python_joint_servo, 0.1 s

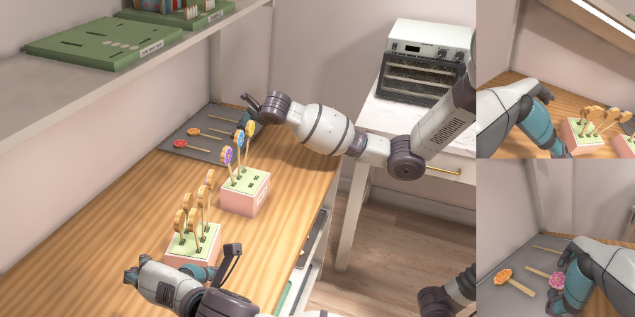R joints 36 18 2 98 -23 -83 104, 754 -504 29, 59 -8 -81, -13 -99 0, 34, tips 23 21 139, 23 96 142, 8 54 93. L joints 51 52 -27 89 100 -47 18, 778 297 161, -2 -82 -57, -100 2 0, 119, tips 21 14 152, 30 -130 154, 6 -130 154. Torso joints 488. Base. Camera 622 886 786, 7 -85 -53, -99 -11 3
right.servo_j([0.624, 0.312, 0.042, 1.708, -0.410, -1.452, 1.816])
right.gripper.move(0.034)
right.move_thumb(0.023, 0.021, 0.139)
right.move_index(0.023, 0.096, 0.142)
right.move_middle(0.008, 0.054, 0.093)
left.servo_j([0.889, 0.906, -0.464, 1.547, 1.741, -0.820, 0.316])
left.gripper.move(0.119)
left.move_thumb(0.021, 0.014, 0.152)
left.move_index(0.030, -0.130, 0.154)
left.move_middle(0.006, -0.130, 0.154)
torso.move(0.488)
base.move(0.000, 0.000, 0.000)

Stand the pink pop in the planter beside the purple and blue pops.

right.servo_j([0.614, 0.313, 0.045, 1.682, -0.411, -1.417, 1.833])
right.gripper.move(0.033)
right.move_index(0.023, 0.095, 0.141)
left.servo_j([0.887, 0.906, -0.463, 1.545, 1.743, -0.821, 0.313])
left.move_thumb(0.021, 0.013, 0.152)
